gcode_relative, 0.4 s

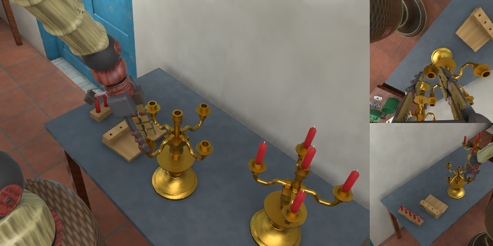R 404 82 1030, 23 -20 -95, 64 76 0, 44. Base. Camera 64 -450 1700, 48 53 -70, 77 -64 4

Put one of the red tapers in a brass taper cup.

G91 G1 X0.1 Y6.6 Z7.8 A-0.1 B0.0 C0.5 S43.7
